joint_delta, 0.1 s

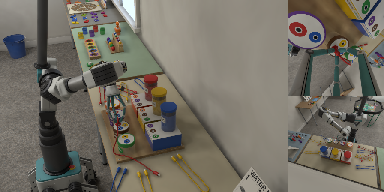R joints -39 138 51 129 -81 92 -19, 394 -258 121, 2 -47 -88, 7 -88 47, 12, tips 0 -11 197, 10 9 198, -9 9 197. Torso joints 202. Base. Camera 163 -1726 1224, 22 81 -54, 96 -28 -3

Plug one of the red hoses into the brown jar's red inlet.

R498498498500496497499509t500514496i467484483m532484484 B500500500
